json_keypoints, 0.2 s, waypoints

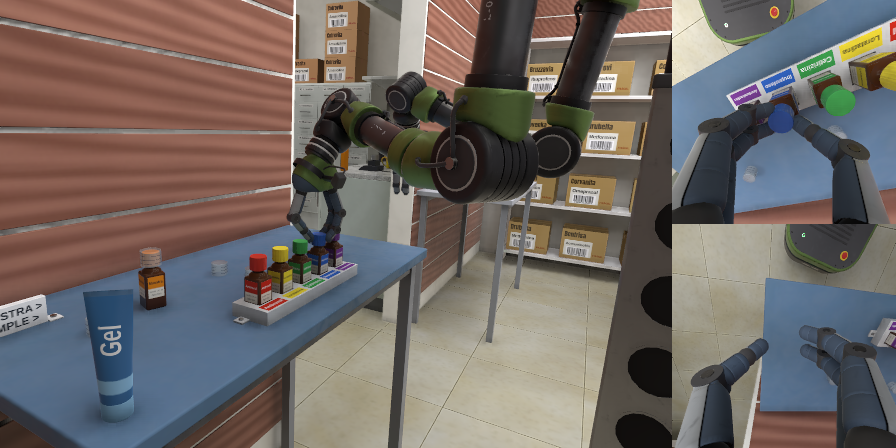R 477 -182 944, -3 6 -100, -42 90 7, 34, tips 0 -26 145, 12 25 147, -12 25 147. L 431 171 885, -2 -6 -100, 27 96 -6, 16, tips 0 16 143, 12 -18 146, -12 -16 145. Base. Camera -155 765 1091, 66 -72 -22, -73 -68 4
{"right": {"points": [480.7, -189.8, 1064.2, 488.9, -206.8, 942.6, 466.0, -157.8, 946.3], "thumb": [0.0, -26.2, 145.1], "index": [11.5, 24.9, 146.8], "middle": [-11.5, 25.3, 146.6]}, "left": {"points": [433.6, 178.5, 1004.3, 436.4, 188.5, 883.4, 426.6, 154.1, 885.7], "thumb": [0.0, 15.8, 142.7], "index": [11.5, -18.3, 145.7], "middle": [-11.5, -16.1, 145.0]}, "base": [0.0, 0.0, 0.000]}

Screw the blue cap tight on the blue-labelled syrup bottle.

{"right": {"points": [480.3, -189.7, 1065.2, 488.3, -207.1, 943.6, 464.9, -157.4, 947.4], "thumb": [0.0, -25.8, 145.1], "index": [11.5, 25.6, 146.3], "middle": [-11.5, 26.1, 146.7]}, "left": {"points": [436.8, 176.7, 1004.8, 439.7, 178.7, 884.3, 423.6, 164.4, 885.6], "thumb": [0.0, -3.6, 134.3], "index": [11.5, 2.3, 137.5], "middle": [-11.5, 1.1, 138.6]}, "base": [-0.4, 0.0, 0.000]}
